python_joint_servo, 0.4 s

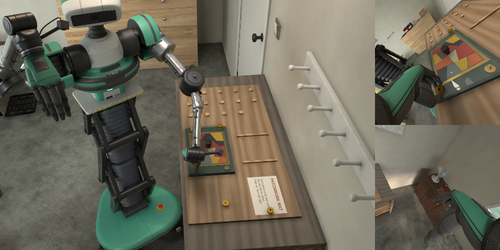R joints 120 43 -66 65 -103 106 -160, 508 -306 691, 0 0 -100, 100 0 0, 96, tips 15 -12 123, 21 106 124, 4 106 125, -13 107 122, -28 104 102. L joints 63 17 -89 51 82 -108 -168, 429 181 63, -5 2 -100, 91 -41 -5, 22, tips 14 -26 125, 24 -63 126, 6 -63 126, -10 -43 56, -22 -42 50. Torso joints 442. Base. Camera 1401 -438 1319, -64 39 -66, 54 84 -4
right.servo_j([2.099, 0.747, -1.148, 1.140, -1.802, 1.844, -2.800])
right.gripper.move(0.096)
right.move_thumb(0.015, -0.012, 0.123)
right.move_index(0.021, 0.106, 0.124)
right.move_middle(0.004, 0.106, 0.125)
right.move_ring(-0.013, 0.107, 0.122)
right.move_little(-0.028, 0.104, 0.102)
left.servo_j([1.103, 0.302, -1.547, 0.896, 1.428, -1.885, -2.930])
left.gripper.move(0.022)
left.move_thumb(0.014, -0.026, 0.125)
left.move_index(0.024, -0.063, 0.126)
left.move_middle(0.006, -0.063, 0.126)
left.move_ring(-0.010, -0.043, 0.056)
left.move_little(-0.022, -0.042, 0.050)
torso.move(0.442)
base.move(0.000, 0.000, 0.000)

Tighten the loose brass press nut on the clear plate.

right.servo_j([2.102, 0.745, -1.147, 1.138, -1.802, 1.846, -2.800])
left.servo_j([1.000, 0.446, -1.293, 0.885, 1.681, -1.726, -2.302])
left.gripper.move(0.029)
left.move_thumb(0.015, -0.022, 0.125)
left.move_index(0.023, -0.067, 0.126)
left.move_middle(0.006, -0.067, 0.125)
left.move_little(-0.021, -0.041, 0.051)
torso.move(0.441)
